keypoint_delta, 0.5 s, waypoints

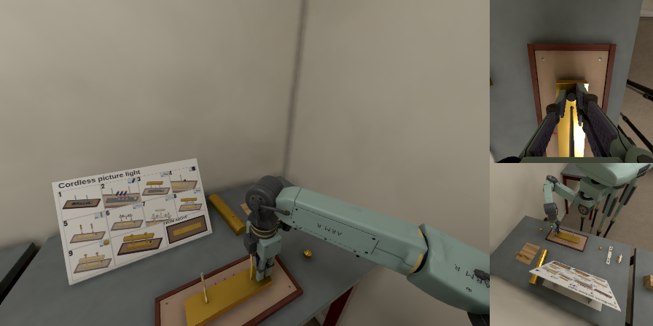R 46 456 295, 0 100 0, 45 0 -89, 16. Base. Camera 518, 0 41 91, 100 0 0

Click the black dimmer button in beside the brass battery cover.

R499513500503500494497500506 B500500500
